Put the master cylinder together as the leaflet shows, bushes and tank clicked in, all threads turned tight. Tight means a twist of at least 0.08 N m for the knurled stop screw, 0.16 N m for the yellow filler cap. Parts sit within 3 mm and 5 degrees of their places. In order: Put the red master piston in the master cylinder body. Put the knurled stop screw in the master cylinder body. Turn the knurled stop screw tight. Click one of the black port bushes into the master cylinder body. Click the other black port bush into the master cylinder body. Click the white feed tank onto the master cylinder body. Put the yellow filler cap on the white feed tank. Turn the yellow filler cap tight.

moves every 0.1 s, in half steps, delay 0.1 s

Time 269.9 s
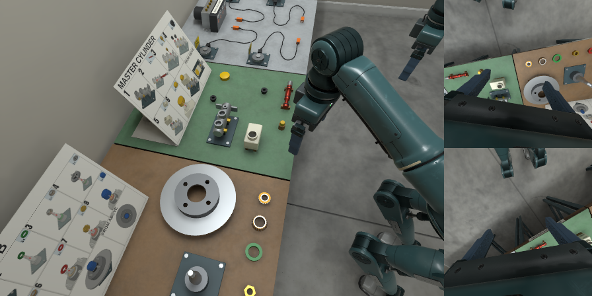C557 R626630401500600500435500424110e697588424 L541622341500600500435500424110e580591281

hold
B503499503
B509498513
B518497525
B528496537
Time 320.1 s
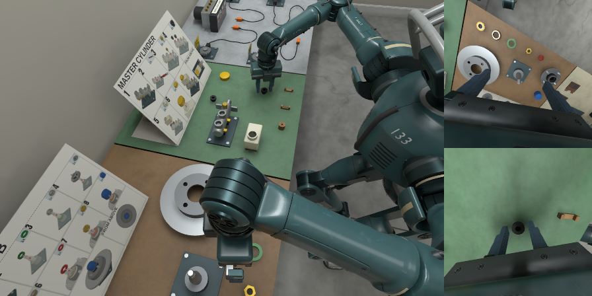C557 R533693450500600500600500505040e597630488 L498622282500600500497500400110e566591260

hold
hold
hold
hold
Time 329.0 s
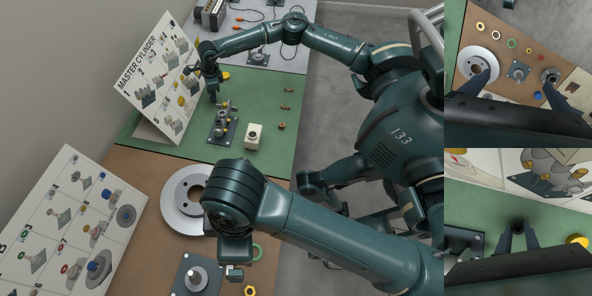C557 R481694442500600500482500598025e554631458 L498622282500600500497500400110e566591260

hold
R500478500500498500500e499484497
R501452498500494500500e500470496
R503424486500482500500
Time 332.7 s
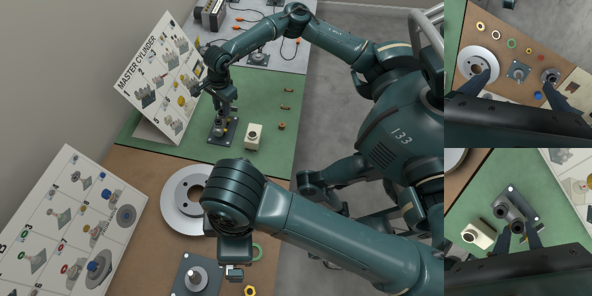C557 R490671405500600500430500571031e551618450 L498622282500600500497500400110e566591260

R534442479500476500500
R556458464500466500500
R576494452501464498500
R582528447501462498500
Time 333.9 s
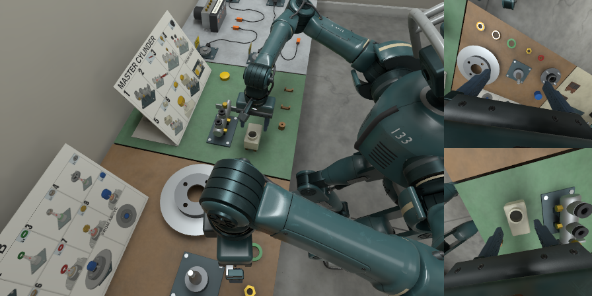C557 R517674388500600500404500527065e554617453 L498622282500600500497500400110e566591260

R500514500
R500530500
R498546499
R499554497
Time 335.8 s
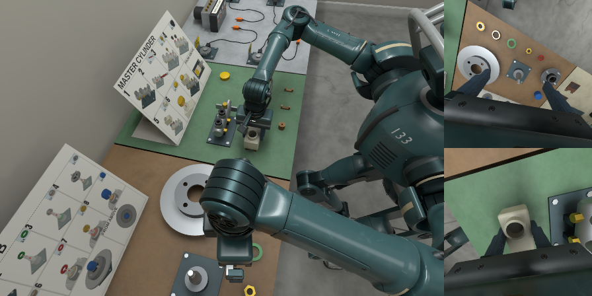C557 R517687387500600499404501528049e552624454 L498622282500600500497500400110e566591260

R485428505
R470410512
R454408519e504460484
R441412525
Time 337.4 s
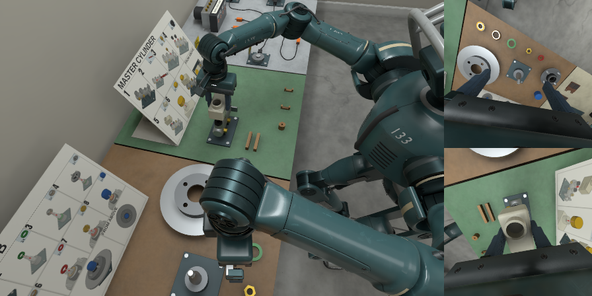C557 R489660399500600499404500528049e549615443 L498622282500600500497500400110e566591260

R499526497
R501524498
R500524500
R500524500
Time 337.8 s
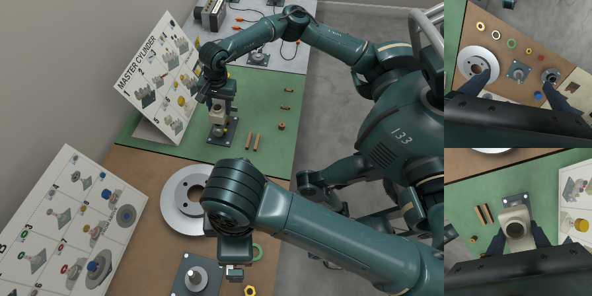C557 R489665399501600501404500528049e548617443 L498622282500600500497500400110e566591260

R501524498
R501534498
R500544500
R501548498
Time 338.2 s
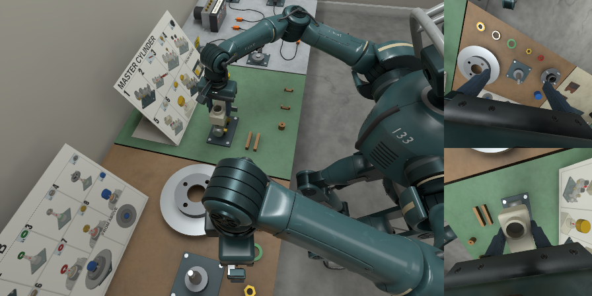C557 R489666399500600500404500528049e548618444 L499622282500600500497500400110e566591260

R501538498
R501522498
R501508498
R501496498
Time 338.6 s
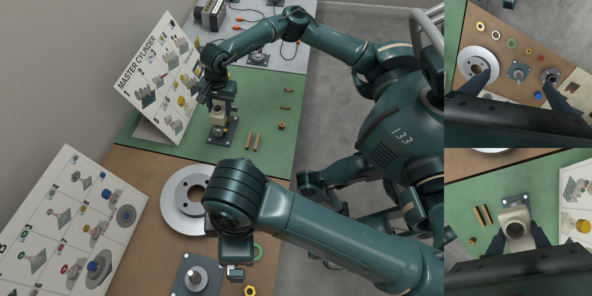C557 R489666399500600500404500528049e549618444 L498622282500600500497500400110e566591260

R501494498
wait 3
R500500500500500500500
hold
hold
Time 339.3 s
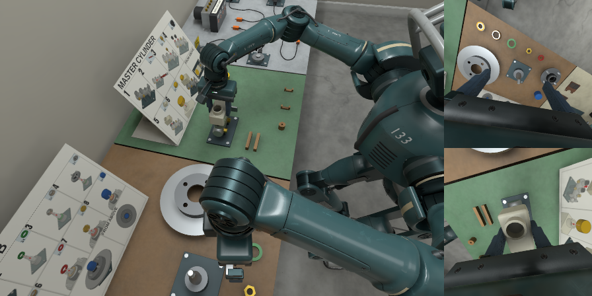C557 R489666399500600500404500528049e549618445 L498622282500600500497500400110e566591260

hold
R500500500500500500510
hold
hold
R500500500
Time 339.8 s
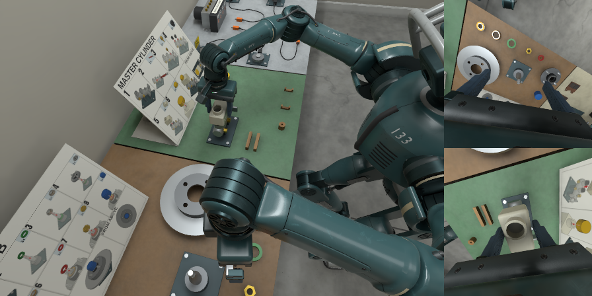C557 R489666399500600500404500528059e549618445 L498622282500600500497500400110e566591260

R500498500
R501482498
R501460498501498498500
R500438504501494498500
R501428515500490500500
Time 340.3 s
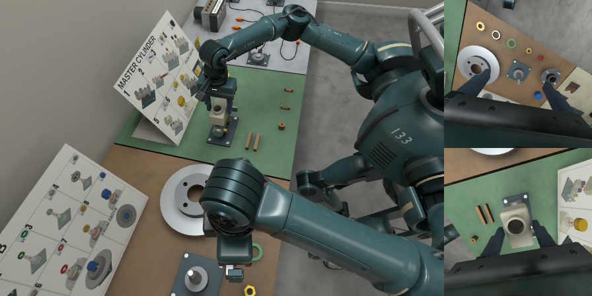C557 R489662399501600500404501528059e549617443 L498622282500600500497500400110e566591260

R502444546500482500500
R505474579500474500500
R506504598500470500500
R506520603500470500500
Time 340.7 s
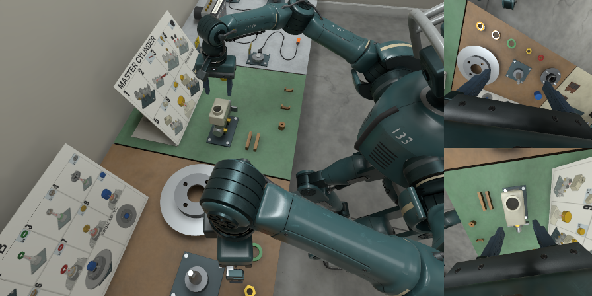C557 R489651409500600500401500514059e552613447 L498622282500600500497500400110e566591260

R507530601500470500500
R506536598500468500500
R506540596500468500500
R506544596500470500500
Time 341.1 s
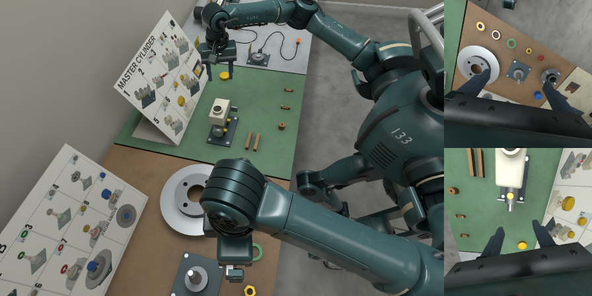C557 R490656431500600500400500491059e558618460 L498622282500600500497500400110e566591260

R504548596500470500500e527520536
R503550593502468501500
R504552591502468501500
R507556590500468500500
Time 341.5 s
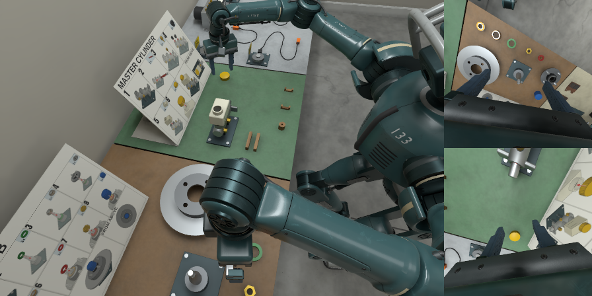C557 R491667452500600500405500467059e565623468 L498622282500600500497500400110e566591260

R504562585500468500500
R505566579500470500500
R504558557500476500500
R503544533502482501500
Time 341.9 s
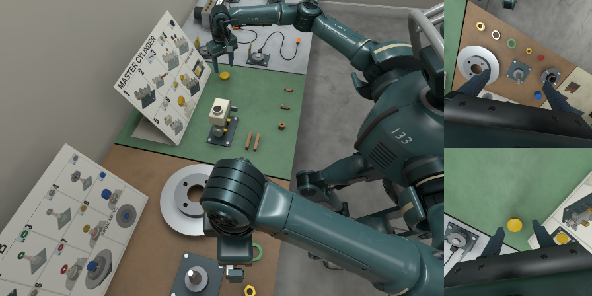C557 R493681471500600500416500446059e568630473 L498622282500600500497500400110e566591260

R501526513502490501500
hold
R498500499
hold
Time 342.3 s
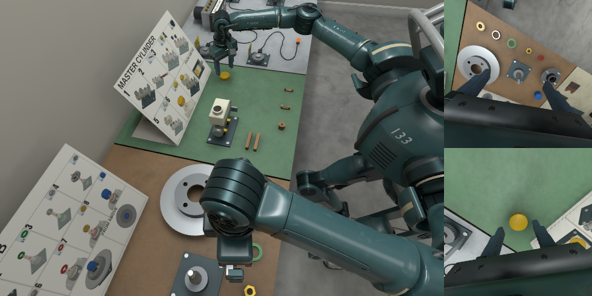C557 R493687476500600500421500439059e569633474 L498622282500600500497500400110e566591260

R498500499
R500514500
R500530500
R499538502
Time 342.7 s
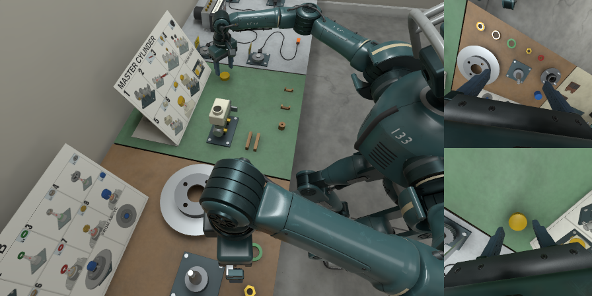C557 R493688476500600500421500439059e568633473 L498622282500600500497500400110e566591260

R497538501
R498524499
hold
R500500500
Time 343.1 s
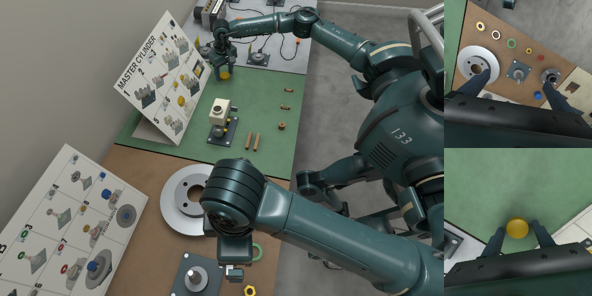C557 R492695476500600500421500439059e568636473 L498622282500600500497500400110e566591260

R500500500500500500476
hold
hold
hold
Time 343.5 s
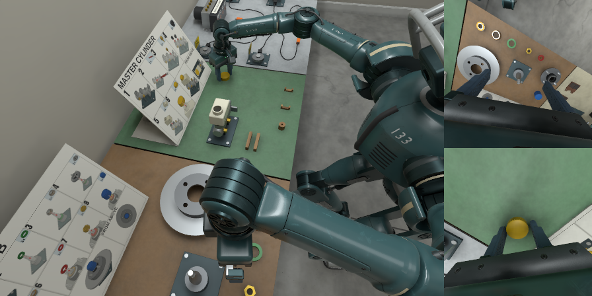C557 R492696476500600500421500439046e568636473 L498622282500600500497500400110e566591260

hold
hold
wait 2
R501480498500496500500
R499458491500490500500
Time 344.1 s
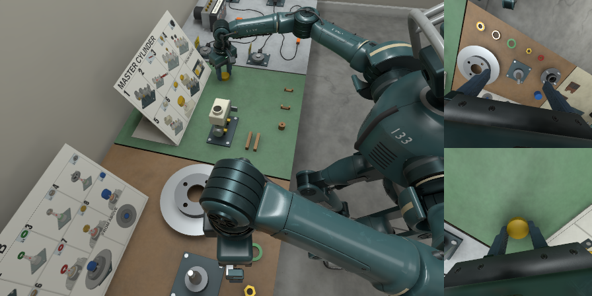C557 R493695476500600500421500439042e568636473 L498622282500600500497500400110e566591260

R498434471500478500500
R498422448498468499500
R496420432500466500500
R495426423500466500500e486462482
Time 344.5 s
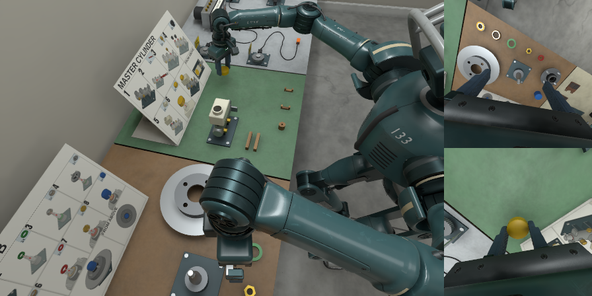C557 R492680468500600500434500425042e568631473 L498622282500600500497500400110e566591260

R494432419501464498500
R496436415500464500500
R495442412498466499500
R493444410498466499500
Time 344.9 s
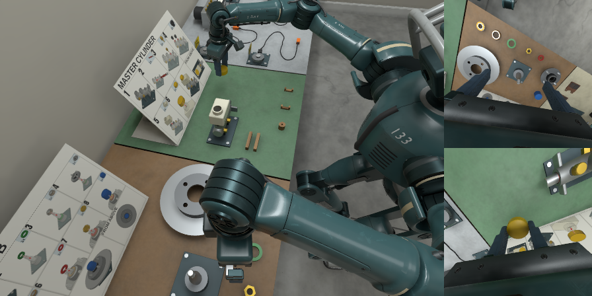C557 R491665449500600500456500410042e564624468 L498622282500600500497500400110e566591260

R493446410500466500500
R495450406500464500500
R493454405500464500500
R492458403500466500500
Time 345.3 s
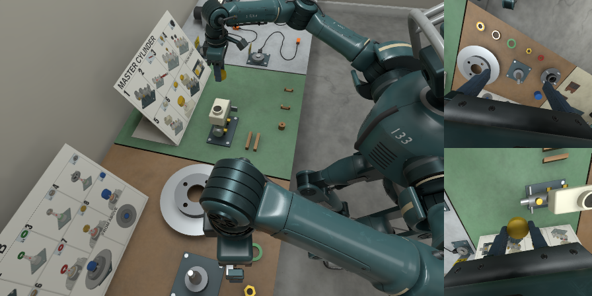C557 R490653429500600500482500402042e558618459 L498622282500600500497500400110e566591260

R492464401500466500500
R493472399500464500500
R494488402500466500500e475484437
R494506408498468499500
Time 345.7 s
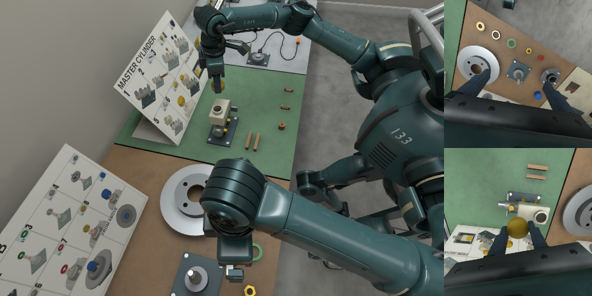C557 R488646406500600500509500400042e551614445 L498622282500600500497500400110e566591260

R495524438497476501500
R497534469499484502500
R499522491500490500500
R501508498
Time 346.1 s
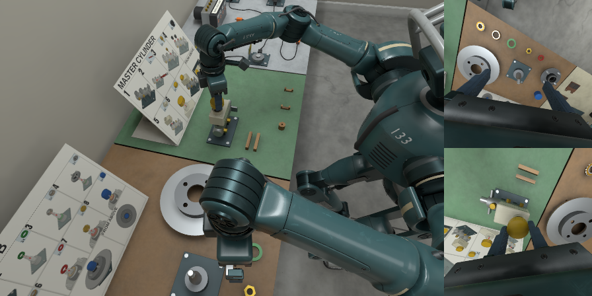C557 R488651395500600500526500403042e547614438 L498622282500600500497500400110e566591260

hold
hold
R497510501
R497522501
R497526501
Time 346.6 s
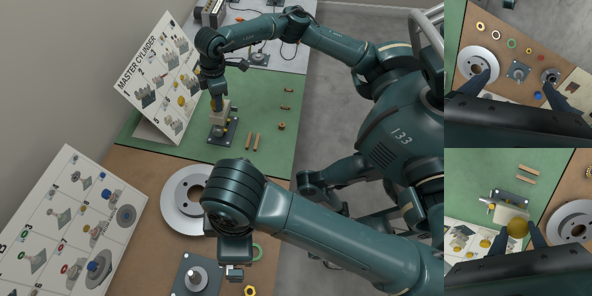C557 R487652395500600500527500404042e547615438 L498622282500600500497500400110e566591260

R499520502499508502500
R500512500499544502500
R500504500500584500500
R500500500500600500500
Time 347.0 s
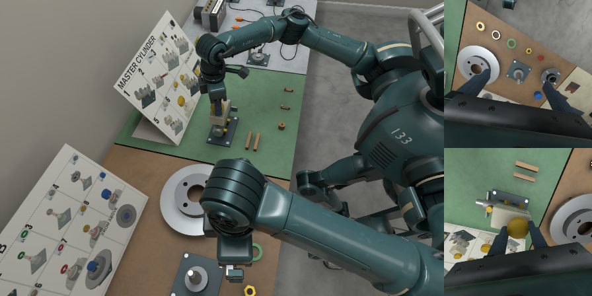C557 R487657395499600500512500401042e547617439 L498622282500600500497500400110e566591260

R500500500500604500500
R500500500500604500500e504488500
R500500500500604500500
R500502500498604499500
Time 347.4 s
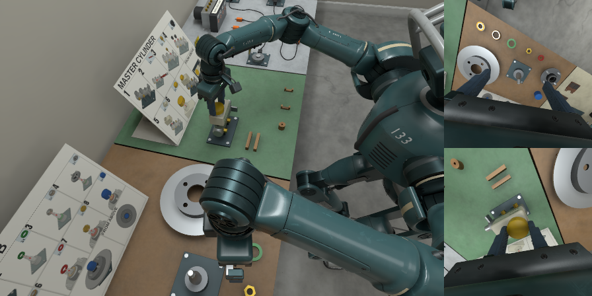C557 R487657395500600500439500421042e547615439 L498622282500600500497500400110e566591260

R500502500500604500500
R500502500500604500500
R498502499499604502500
R498502499499604502500
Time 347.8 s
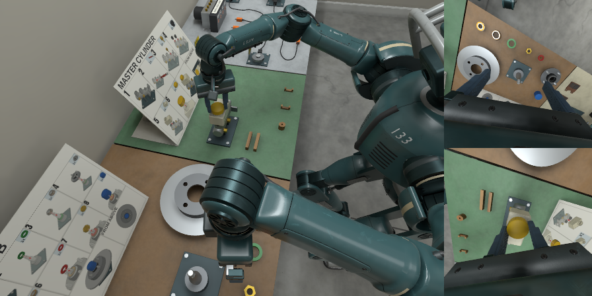C557 R487657395500600500401500488042e548614439 L498622282500600500497500400110e566591260

R498502499499604502500e505486498
R498502499499602502500
R498502499499604502500
R498502499500604500500
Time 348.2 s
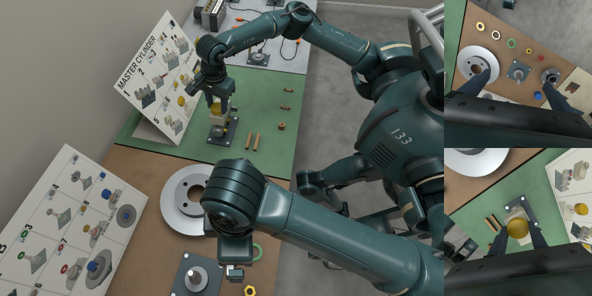C557 R488657395500600500422500562042e548612438 L498622282500600500497500400110e566591260

R498502499500604500500
R498502499499604502500
R497502501499604502500
R497502501500604500500
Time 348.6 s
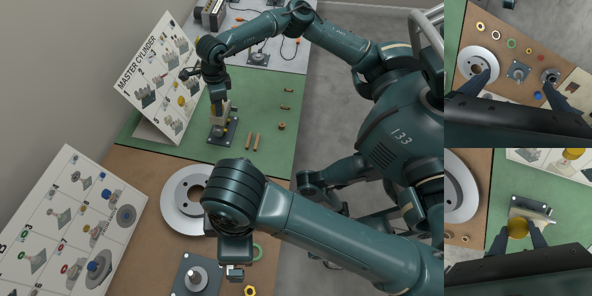C557 R488657395500600500490500599042e549610438 L498622282500600500497500400110e566591260

R497502501500604500500e505482493
R497502501500606500500
R497502501500606500500
R497502501500604500500
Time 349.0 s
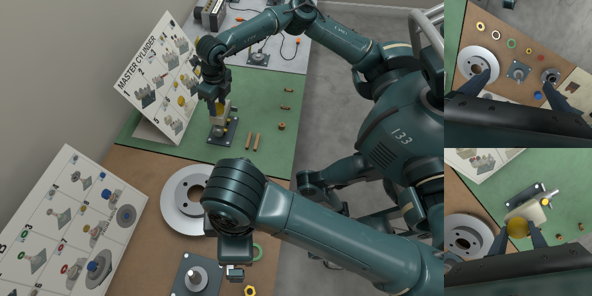C557 R488657395500600500564500577042e550607437 L498622282500600500497500400110e566591260

R497502501500604500500
R497502501500604500500
R499502502500604500500
R499502502500604500500
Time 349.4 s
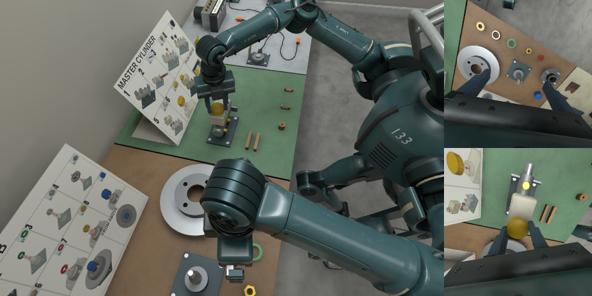C557 R487658395500600500600500509042e551605436 L498622282500600500497500400110e566591260

R499502502500596500500
R499502502500560500500
R499502502500522500500
hold
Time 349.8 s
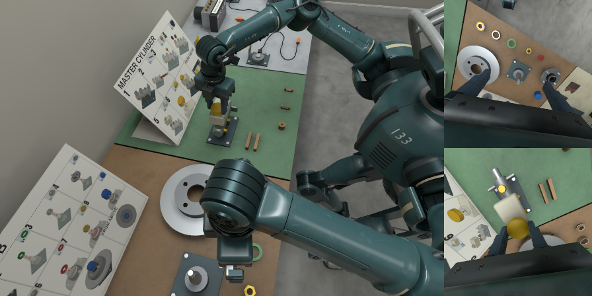C557 R487658395500600500584500446042e551603435 L498622282500600500497500400110e566591260

hold
R499502502500496500510
R499502502500486500506
R499502502502452501500
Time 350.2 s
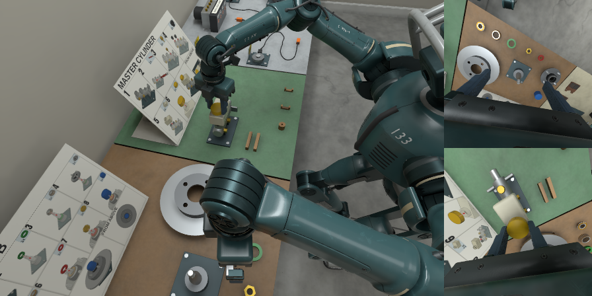C557 R487658395500600500585500447046e551603435 L498622282500600500497500400110e566591260

R500500500499416502500
R501500498499400502500e498506506
R500500500500398500500
R500498500502398501500
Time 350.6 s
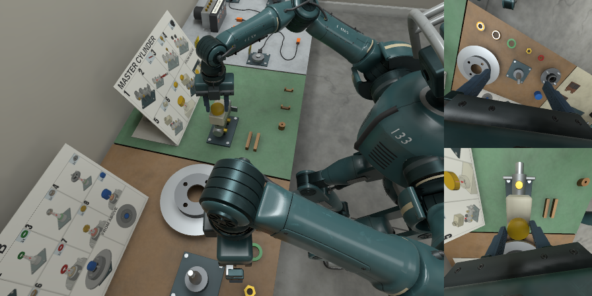C557 R487658395500600500600501507048e551605436 L498622282500600500497500400110e566591260

R500500500500398500500
R500500500500396500500
R500500500500396500500
R500500500500398500500
